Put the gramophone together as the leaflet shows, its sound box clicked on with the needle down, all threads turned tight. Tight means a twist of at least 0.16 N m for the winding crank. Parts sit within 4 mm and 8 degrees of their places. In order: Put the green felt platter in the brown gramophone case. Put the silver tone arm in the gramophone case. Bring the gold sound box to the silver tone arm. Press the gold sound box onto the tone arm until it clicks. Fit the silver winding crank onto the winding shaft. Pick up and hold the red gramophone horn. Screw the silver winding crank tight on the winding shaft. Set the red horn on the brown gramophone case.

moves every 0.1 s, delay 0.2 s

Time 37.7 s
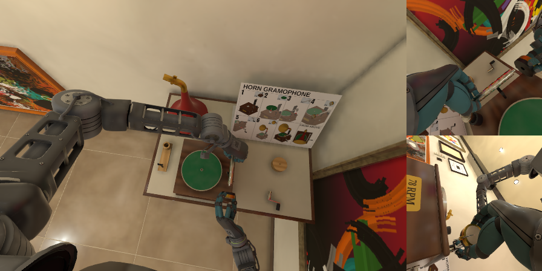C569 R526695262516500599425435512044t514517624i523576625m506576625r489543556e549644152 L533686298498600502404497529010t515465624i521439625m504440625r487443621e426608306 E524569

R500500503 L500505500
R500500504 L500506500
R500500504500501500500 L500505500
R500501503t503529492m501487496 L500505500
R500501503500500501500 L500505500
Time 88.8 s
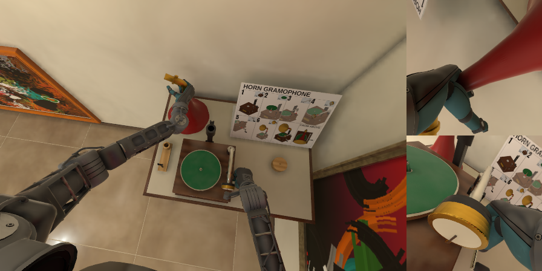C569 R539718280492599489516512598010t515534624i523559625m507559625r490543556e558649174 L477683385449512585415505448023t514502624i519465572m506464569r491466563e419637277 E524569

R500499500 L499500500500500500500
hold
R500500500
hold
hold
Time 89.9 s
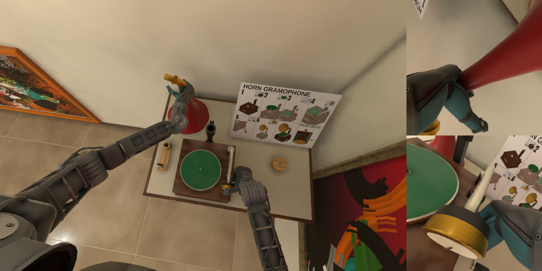C569 R539718280489597477516524596010t514534624i523559625m507559625r490543556e561649181 L476683385449512585415505448023t514502624i519465572m506464569r491466563e419637277 E524569

R499501504482500503500e513495538
R499501504481500503500e512493539
R499502504481500503500e508492539
R499502504482500503500e502492537
R499502503483500503500
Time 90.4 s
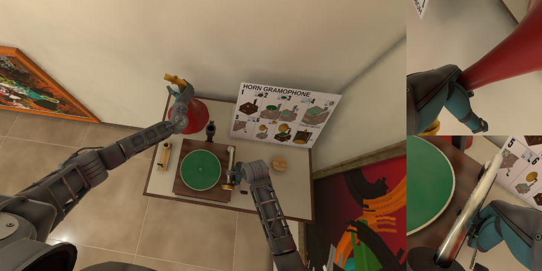C569 R539719281485585449515553584010t514533624i523558625m507559625r490543556e565648196 L477683385449512585415505448023t514502624i519465572m506464569r491466563e419637277 E524569

R499502503484500503500
R499501503486500503500
R501501501492499502500
R502500500
R503499500
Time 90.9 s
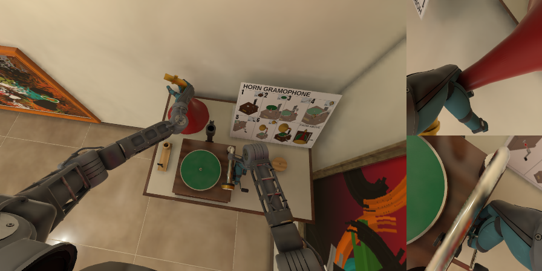C569 R540719281482566427511575565010t514533624i523558625m507559625r490543556e563643215 L476683385449512585415505448023t514502624i519465572m506464569r491466563e419637277 E524569

hold
R502500500
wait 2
R504500500
R505500500
hold
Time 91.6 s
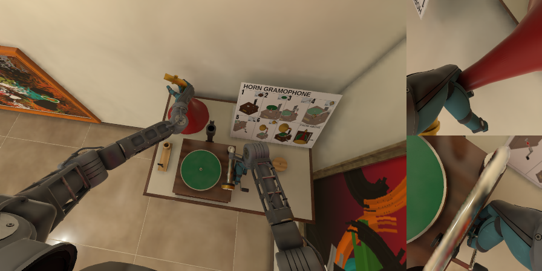C569 R540719281482566427511575565010t515533624i523558625m507559625r490543556e563643215 L476683385449512585415505448023t514502624i519465572m506464569r491466563e419637277 E524569

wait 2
R502500500t500511497i499495498m499495498
R500500500t499500500i500499500m500499500
R500500500t500498500i500502500m500502500
R500500500t501496500i500504500m500504500 L501500500
Rt501491500i500511500m500511500r500499502
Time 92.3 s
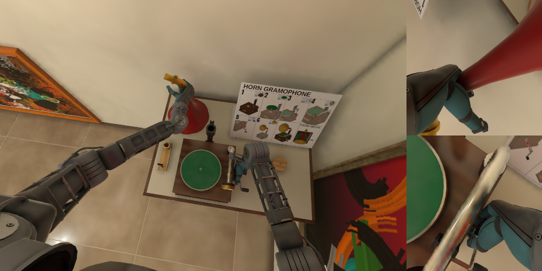C569 R540719281482566427511575565012t515532625i524559625m506559625r490543556e563643215 L476683385449512585415505448023t514502624i519465572m506464569r491466563e419637277 E524569

Rt500487500i500515500m500515500r500498506
Rt500490500i500511500m500511500r500497507
Rr500498506
Rt500499500r500500504
R501497503r500500503
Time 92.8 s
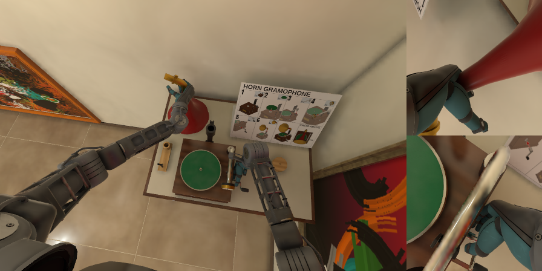C569 R540719281482566427511575565041t515519625i524574625m507575625r490540562e563643215 L476683385449512585415505448023t514502624i519465572m506464569r491466563e419637277 E524569

R503489512
R508483519500502501500r500500501
R514483519501505502500
R519488513503508504500
R524493507504512506500
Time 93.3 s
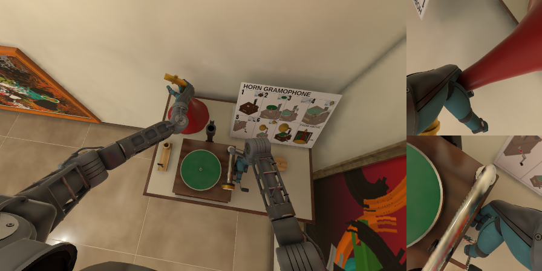C569 R541715286481566427511575565042t515518625i524575625m507575625r490540566e564641219 L477683385449512585415505448023t514502624i519465572m506464569r491466563e419637277 E524569

R527497501505515508500
R524498495505515508500e520503477
R520499490505515508500e521504472
R516498486505515508500e514506467
R511498481505515508500
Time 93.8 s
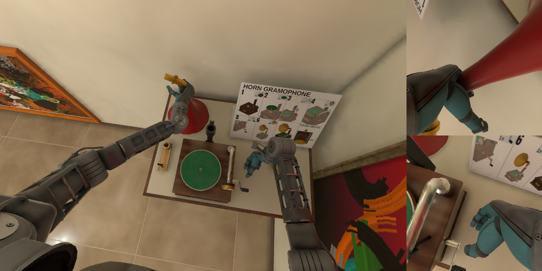C569 R552711289458567439518572567042t515518625i524575625m507575625r490540566e571641213 L476683385449512585415505448023t514502624i519465572m506464569r491466563e419637277 E524569

R508499478505515508500
R507499476505515508500
R505499474505515508500
R501499470505515508500
R497499465505515508500
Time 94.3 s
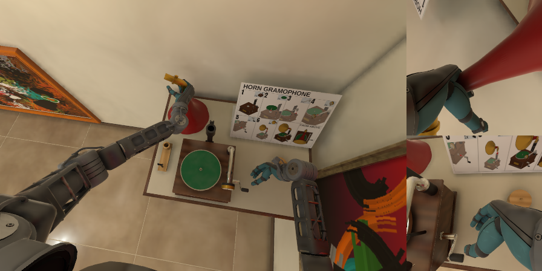C569 R558710280434564461527568568042t515518625i524575625m507575625r490540566e575645193 L477683385449512585415505448023t514502624i519465572m506464569r491466563e419637277 E524569

R494499461505515508500
R490499458505515508500
R487499458504514507500
R488500463504511506500
R491500474503508505500
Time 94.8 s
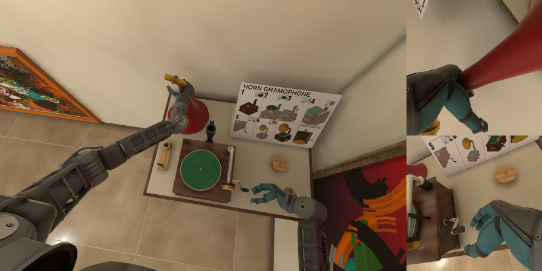C569 R555709262418556489536567565042t515518625i524575625m507575625r490540566e568645164 L477683385449512585415505448023t514502624i519465572m506464569r491466563e419637277 E524569

R496500487
R499500497
hold
hold
Rt502501500i500502500
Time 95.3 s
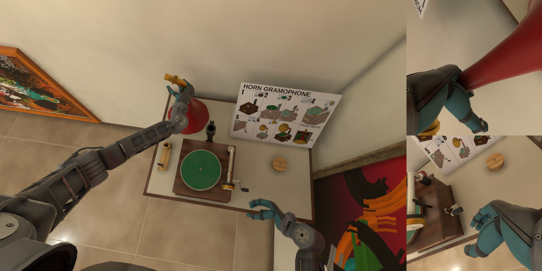C569 R551709250413550502540566563042t515518625i524575625m507575625r490540566e561641150 L477683385449512585415505448023t514502624i519465572m506464569r491466563e419637277 E524569

Rt522509499i501512501m500509502r500500504
Rt545532489i502540493m500529503r499504526
Rt549553473i503555480m499560490r496539552
Rt526564459i502549474m498561479r493591535
Rt495556459i500524483m498542477r494594504
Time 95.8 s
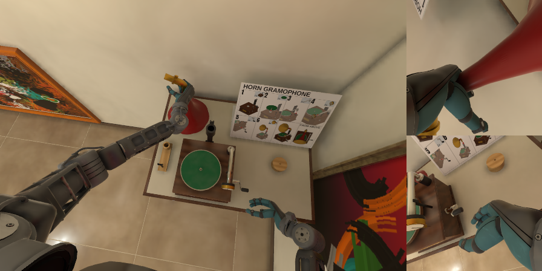C569 R551709250413550502540567563046t540529623i525592625m507588628r490539575e561642150 L477683385449512585415505448023t514502624i519465572m506464569r491466563e419637277 E524569

Rt486533475i500509492
Rt493512491i500503497
Rt497500502i501496504m500483512r500498501
Rt493490512i502486512m500430520r502458518
Rt485484517i503480515m500396486r506410500
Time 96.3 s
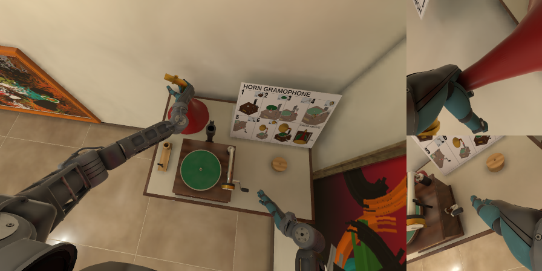C569 R551709250413550502540567563029t560601576i527640600m505650605r483640603e561642150 L477683385449512585415505448023t514502624i519465572m506464569r491466563e419637277 E524569

Rt476481513i502478514m501417448r507410460
Rt480489506i501486508m500463443r504448440
Rt490495501i500492504r502487461
Rt498497502i499495502
Rt500497502m500500497r500501494
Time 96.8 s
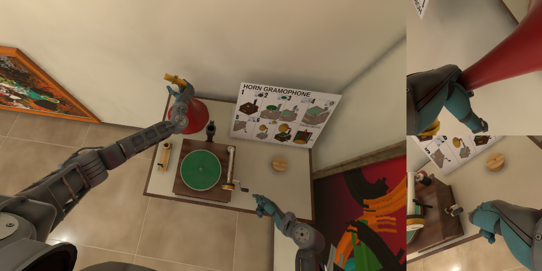C569 R551709250413550501540567563000t535582594i530615619m505540574r490537575e561642150 L477683385449512585415505448023t514502624i519465572m506464569r491466563e419637277 E524569

R497501501t500497501 L500496500
R490503503 L500484501
R484504504t499499499 L500471502499500500500
R482502504 L498461504498501499500
R484498503499500501500 L497456505496502497500
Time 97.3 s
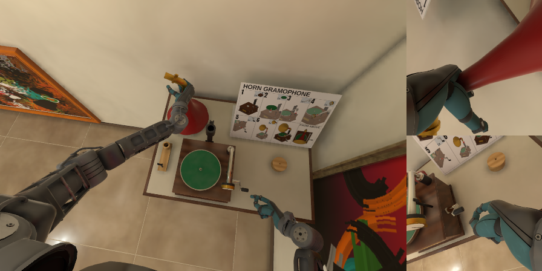C569 R549709251413550502540567563000t533578595i529610621m505540564r490538559e560642150 L477681385449512585415505448023t514502624i519465572m506464569r491466563e418637277 E524569

R488494503 L496453507495502496500
R493490505 L496453509495503496500e478484511
R498487506 L496454508494503496500e479481514
R501484511 L496454507493503495500e479479514
R503482517 L498454503491505494500
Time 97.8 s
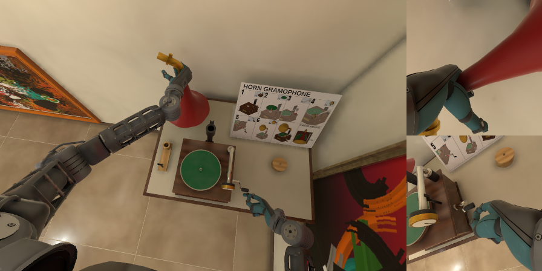C569 R542707253413549501539567563000t532578594i529610621m505540564r490538558e557643151 L475658388453520586413505451023t514502624i519465572m506464569r491466563e407632279 E524569

R504483524 L500457500490505492500
R504488531 L502464495489505491500
R506496535i501500500 L505473490488506491500
R506506536 L506480487488507492500
R505517532 L508486485487507491500
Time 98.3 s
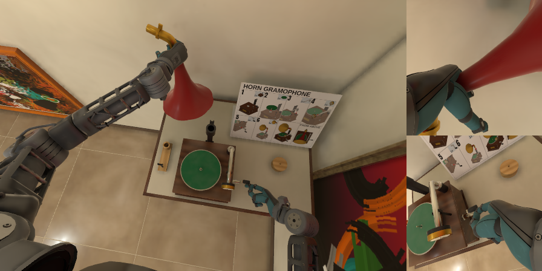C569 R543699263413549501539568563000t532578594i528609621m505540564r490538558e559645158 L475636388464538585410509457023t514502624i519465572m506464569r491466563e396620286 E524569

R504526524i501501500 L509490482487506491500
R502532516 L509491481488506491500
R501536505e503501512 L509493482488506491500
R499536494i501501500e508499502 L509493482487506491500
R498532483i500501500e505498492 L509493482487506491500
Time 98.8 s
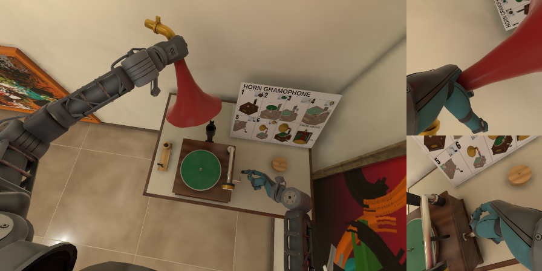C569 R546709278413549501538568563000t532578594i529609621m505540564r490538558e561649175 L480629379481560578407515466023t514502624i519465572m506464569r491466563e389612288 E524569

R497526475 L509492482488507491500
R495517468 L509492482488507491500
R494506464i499501500 L509493482487506492500
R494495464 L510493482487506492500
R495485467 L509493483488506491500
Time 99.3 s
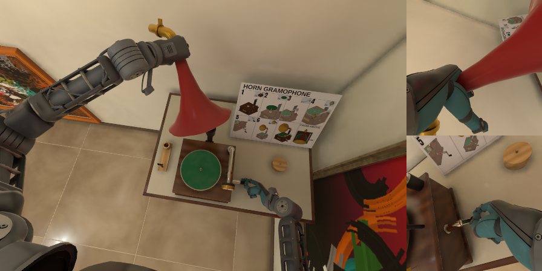C569 R544724268413549501539567563000t532578594i530611621m505540564r490538558e562648170 L485626369501577564406523474023t514502624i519465572m506464569r491466563e385606288 E524569

R496475474500500500500i498500500 L509493483488507491500
R497469482i498499500 L509494483487507491500
R498464494 L509493483487506491500
R500464505i500497501 L509495483487506492500
R502467517i501496501 L510497482488507492500
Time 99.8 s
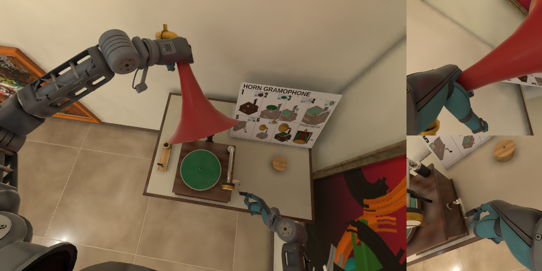C569 R542715253413550501540567563000t532578594i528614620m505540564r490538558e562643152 L491623359521587544408532479023t514502624i519465572m506464569r491466563e382603288 E524569

R503473525i501495501 L510500482488507491500
R505481532 L511503481487506491500e500503498
R506492535i501498501 L511506480487506492500
R506504537i502498501 L511509480488506492500
R505515533 L511512479488507491500
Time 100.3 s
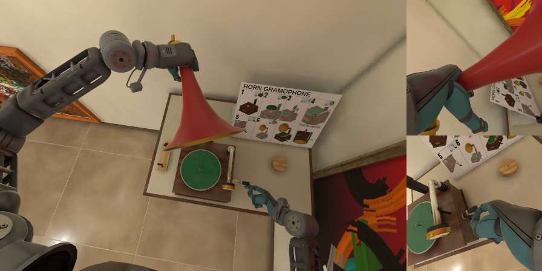C569 R544699264413550501539567563000t532578594i528607622m505540564r490538558e565645160 L498622347540590518412543481023t514502624i519465572m506464569r491466563e382604287 E524569

R504524527i501502499 L512515478487507491500
R503531519 L513518478487506492500
R501535508 L513521477488506492500
R500536497i500504499 L512522477488507492500
R498534485 L513522476487507492500
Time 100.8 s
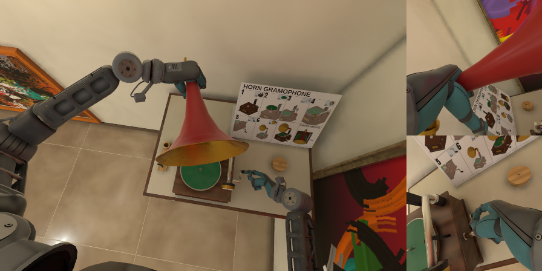C569 R546709278413549501539567563000t532578594i529606622m505540564r490538558e565648174 L504629335553584496417552481023t514502624i519465572m506464569r491466563e385611284 E524569

R497528476 L513521477487506492500
R495519468i499501500 L513522477488506492500
R495509465 L513523477488506492500
R495497464 L514523476488507492500
R495487466 L513523477488506492500
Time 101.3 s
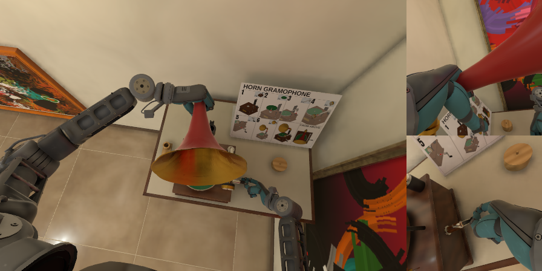C569 R544724269413549501539567563000t532578594i530611621m505540564r490538558e563648170 L512641322564571472423560479023t514502624i519465572m506464569r491465563e392625277 E524569

R495478472 L512525479489506493500
R496470481i499498501 L509527484491505495500
R498465491 L505526492e512509494
R499463502i500497501 L501522497e506504497
R501466514 L499511500e502501499
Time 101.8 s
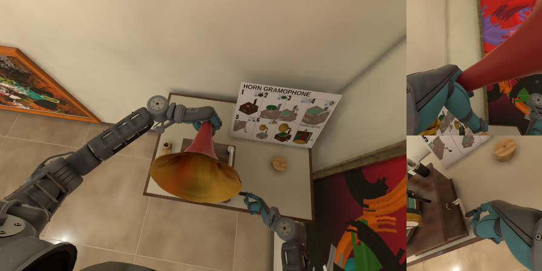C569 R542716253413550501540567563000t532578594i528612621m505540564r490538558e562643153 L518654309569554451430566474023t514502624i519465572m506464569r491465563e403636269 E524569

R503471524 Le501500500
R505479531i501499500
R505490535
R506501537i502500500
R505512534
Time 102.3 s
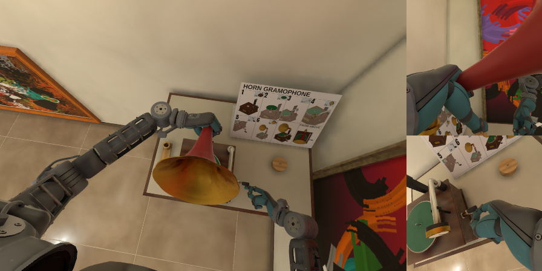C569 R543700261413550501539567563000t532578594i528609622m505540564r490538558e565643156 L519660308569554451430566474023t514502624i519465572m506464569r491465563e405638268 E524569

R505522529i501502499
R504530520
R502534510
R500536499
R498535488
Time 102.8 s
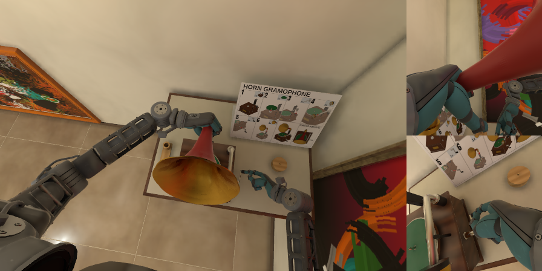C569 R546708278413549501539567563000t532578594i529609621m505540564r490538558e566648173 L519660309569554451430566474023t514502624i519465572m506464569r491465563e405637268 E524569

R497530479
R495521470
R495512467
R495502468i499500501
R496494473
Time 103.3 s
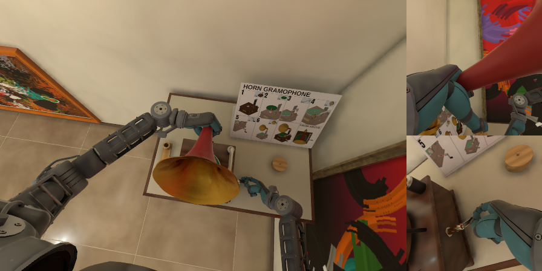C569 R544725268413549501539567563000t532578594i530610621m505540564r490538558e563647168 L519660309569554451430566474023t514502624i519465572m506464569r491465563e405637268 E524569

R497490479i498499501
R498490487i499499501
R498494494i499499500
Ri499499500
hold
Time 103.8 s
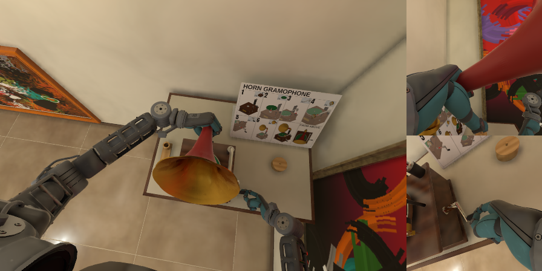C569 R543722257413550501540567563000t532578594i529612621m505540564r490538558e562645158 L519660309569554451430566474023t514502624i519465572m506464569r491465563e405637268 E524569

Ri500497501
R500498499i500496502
R499495496i500495502
R498493494
R498492493i500497501
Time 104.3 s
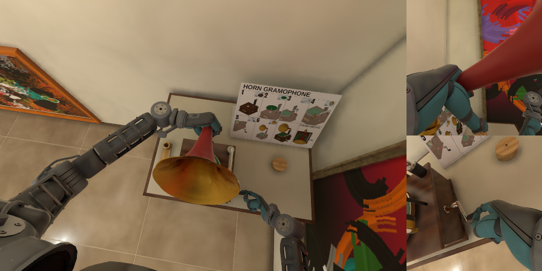C569 R542720256413550501539567563000t532578594i528611621m505540564r490538558e562644157 L519660309569554451430566474023t514502624i519465572m506464569r491465563e405637268 E524569

R498492495i500496501
R499495497e497500496
hold
Ri500495502
Ri500494502
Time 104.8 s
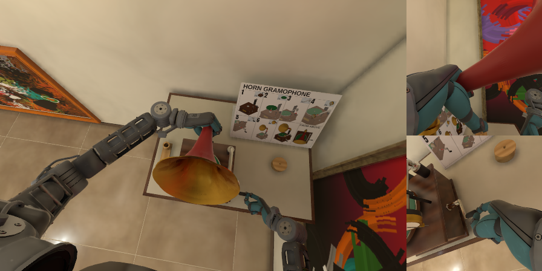C569 R542717254413550501539567563000t532578594i528611621m505540564r490538558e562643154 L519660309569554451430566474023t514502624i519465572m506464569r491465563e405637268 E524569

R498498499
R498495498
R498493497i501494502
Ri501493503
Ri501492503
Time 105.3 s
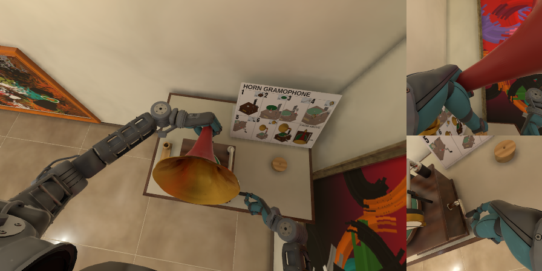C569 R542716254413550501539567563000t532578594i528612620m505540564r490538558e562643153 L519659309569554451430566474023t514502624i519465572m506464569r491465563e405637268 E524569

hold
Ri501491503
R498497500
R498495500
R498494500
R498495500i502491503
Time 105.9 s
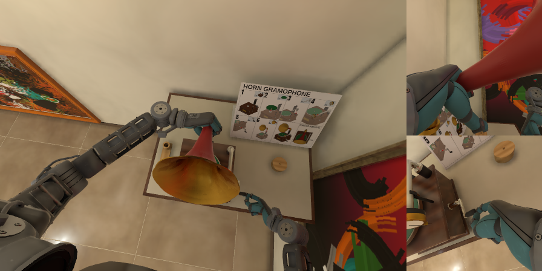C569 R542715253413550501540568562000t532578594i528611621m505540564r490538558e562643152 L519659309569554451430566474023t514502624i519465572m506464569r491465563e405637268 E524569

Ri502490503
hold
hold
R500503502i503491503 L504506500498498501500
R503507502 L507511500497497501500
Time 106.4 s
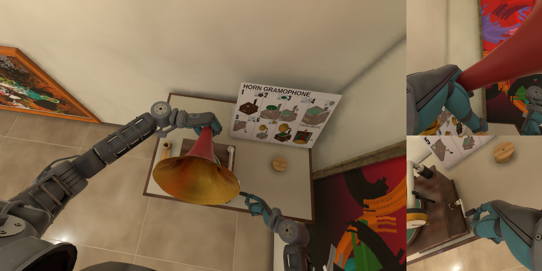C569 R542714253413550501540568562000t532578594i528610621m505540564r490538558e562642152 L519659309569554451430566474023t514502624i519465572m506464569r491465563e405637268 E524569

R513507500 L505508500497498501500
R524506498 L501503501
R536505497i499505499
R542505495i498507498
R541504495i498507498 L500499500
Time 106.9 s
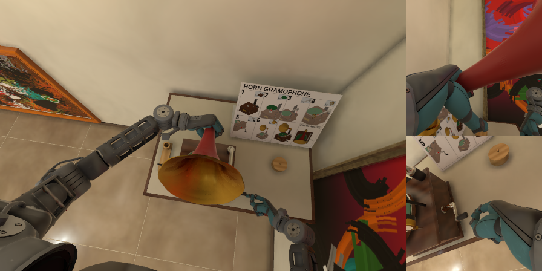C569 R550717253413549501539567563000t532578594i531602624m505540564r490538558e565643153 L521663309570553451430565470023t514502624i519465572m506464569r491465563e407639267 E524569

R535503497
R520502498
R507500500
R500500500
hold
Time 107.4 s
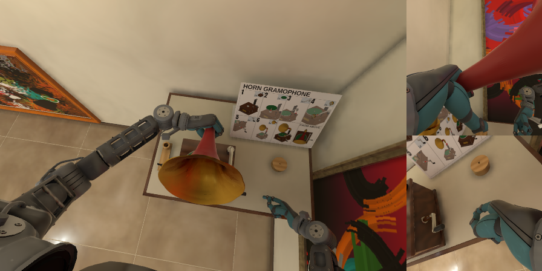C569 R566719251413549501539567563000t532578594i529610622m505540564r490538558e573641156 L521663309570553451430565470023t514502624i519465572m506464569r491465563e407639267 E524569

hold
L500501500500500501500
L500502500
L499503500500500501500
L499504500
L500505500
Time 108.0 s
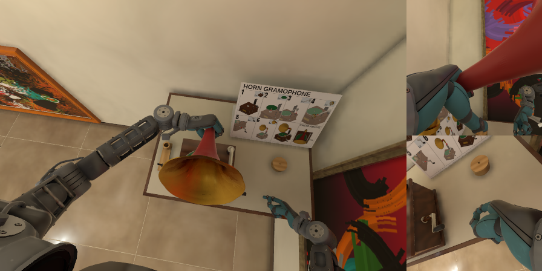C569 R566719251413550501539567563000t532578594i529610622m505540564r490538558e573641156 L521664308569553451430564470023t514502624i519465572m506464569r491465563e407639267 E524569

L500506500
L500506500
L500505500
L500505500
L499505500
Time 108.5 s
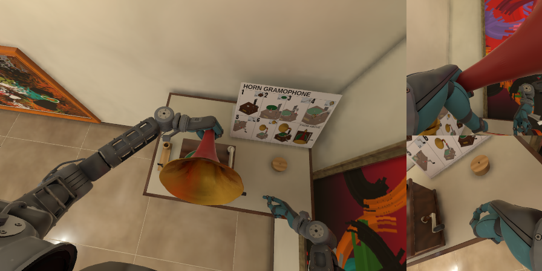C569 R566719251413550501539567563000t532578594i529610622m505540564r490538558e573641156 L521666308569553452430564470023t514502624i519465572m506464569r491465563e408639267 E524569

L499505500
L500505501e501499502
L500505501e501499502
L500505501e501500501
L500505500e502500500
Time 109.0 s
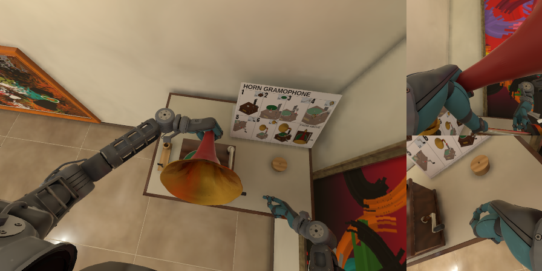C569 R566719251413550501539567563000t532578594i529610622m505540564r490538558e573641156 L521670308569553451429564471023t514502624i519465572m506464569r491465563e409640266 E524569

L500505500e502500500
L500505500e501501500
L500505500e501501500
hold
hold
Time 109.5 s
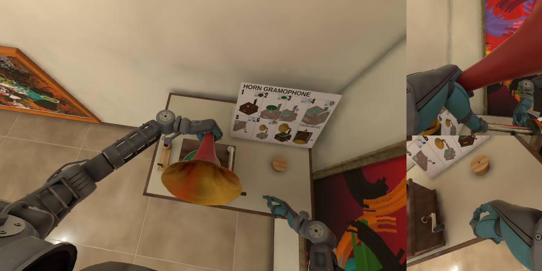C569 R566719251413549501539567563000t532578594i529610622m505540564r490538558e573641156 L521673308569553451430564470023t514502624i519465572m506464569r491465563e410640266 E524569

hold
hold
L500502500500500500500t496500500i500499497m500498497r500498498
Lt500501500i500499500m500500499r500501500
Lt501503500i500499501m500499501r500499501
L499501501t502504500i501498501m500498501r499498501
